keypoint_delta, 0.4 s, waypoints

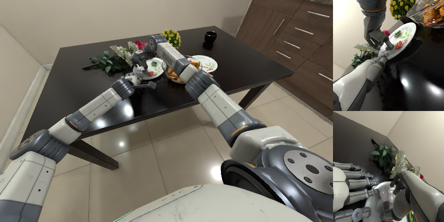R -151 376 557, -14 98 12, -75 -18 63, 26, tips 16 18 107, 16 76 108, 6 44 75, -10 40 66, -22 39 60. L -161 423 437, -4 96 27, 17 27 -95, 29, tips 55 -104 74, 26 -141 100, 4 -153 102, -17 -145 97, -40 -122 85. Camera 1145, 0 81 59, 100 0 0

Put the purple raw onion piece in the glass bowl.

R498519499504502496497500502t500500500i500499500m500500500r500500500l500500500 L501503502501501491499500500t500500500i501501498m500500500r500501501l500500500
